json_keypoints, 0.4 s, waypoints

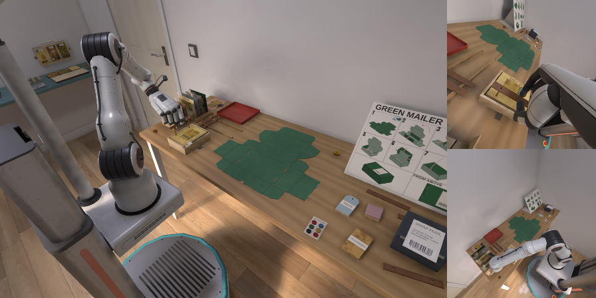R 461 252 101, 7 -6 -100, -3 -100 6, 5, tips 24 47 155, 26 82 157, 9 64 89, -15 61 79, -31 60 72. Base. Camera -144 -701 749, 55 58 -60, 66 -74 -10
{"arm": {"points": [453.0, 259.1, 220.9, 461.8, 264.0, 100.7, 461.1, 239.1, 102.2], "thumb": [24.0, 46.9, 154.6], "index": [25.5, 82.1, 156.9], "middle": [9.2, 64.2, 89.2], "ring": [-14.7, 61.4, 79.4], "little": [-31.4, 59.8, 72.2]}, "base": [0.0, 0.0, 0.000]}

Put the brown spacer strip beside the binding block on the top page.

{"arm": {"points": [452.1, 255.8, 213.4, 460.8, 258.5, 93.3, 460.2, 238.3, 94.5], "thumb": [26.1, 58.9, 149.1], "index": [27.6, 70.9, 151.3], "middle": [9.2, 64.2, 89.1], "ring": [-15.0, 61.9, 79.1], "little": [-30.8, 59.7, 72.2]}}
